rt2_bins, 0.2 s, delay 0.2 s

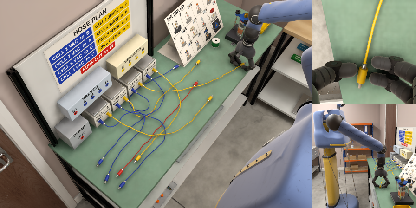R 570 -688 2, 0 -1 -100, 100 -5 0, 20, tips 0 -22 158, 15 21 160, -15 20 160. Base. Camera 115 464 1319, 39 -40 -83, -72 -70 0

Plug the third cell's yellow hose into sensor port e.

0 128 128 128 128 128 128 233 128 131 127 128 124 128 128 125 128 128 128 128
